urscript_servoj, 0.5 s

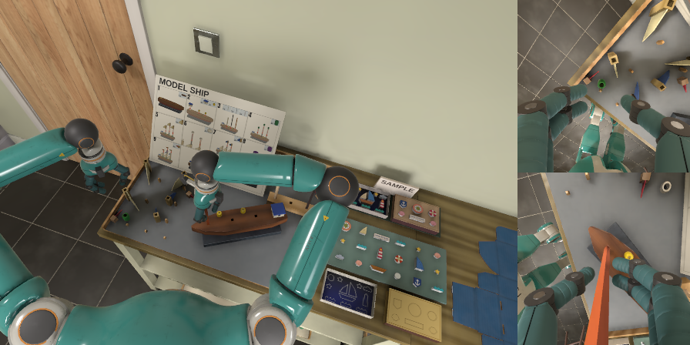R joints 144 62 -91 117 119 -80 109, 400 -71 984, -1 4 -100, 89 -46 -2, 21, tips 0 -20 145, 12 18 147, -12 18 146. L joints 127 78 -81 106 -70 94 -13, 487 220 984, 1 0 -100, 35 -94 0, 40, tips 0 29 146, 12 -28 147, -12 -27 147. Torso joints 378. Base. Camera -24 -144 1839, 55 -8 -83, -2 -100 8
servoj([2.5099, 1.0792, -1.5926, 2.0461, 2.0771, -1.3934, 1.9050]) # right
rq_move(213) # right
set_thumb([0.000, -0.020, 0.145]) # right
set_index([0.012, 0.018, 0.147]) # right
set_middle([-0.012, 0.018, 0.146]) # right
servoj([2.2249, 1.3576, -1.4068, 1.8548, -1.2286, 1.6383, -0.2204]) # left
rq_move(175) # left
set_thumb([0.000, 0.029, 0.146]) # left
set_index([0.012, -0.028, 0.147]) # left
set_middle([-0.012, -0.027, 0.147]) # left
set_torso([0.378])
set_base([0.000, 0.000, 0.0000])

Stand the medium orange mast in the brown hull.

servoj([2.4741, 1.0724, -1.6091, 2.0626, 2.0338, -1.3605, 1.9144]) # right
rq_move(212) # right
set_thumb([0.000, -0.020, 0.146]) # right
set_index([0.012, 0.019, 0.147]) # right
set_middle([-0.012, 0.017, 0.146]) # right
servoj([2.2238, 1.3539, -1.4079, 1.8487, -1.2295, 1.6383, -0.2232]) # left
rq_move(174) # left
set_thumb([0.000, 0.029, 0.145]) # left
set_index([0.012, -0.027, 0.146]) # left
set_middle([-0.012, -0.027, 0.146]) # left
set_base([0.000, 0.000, -0.0002])
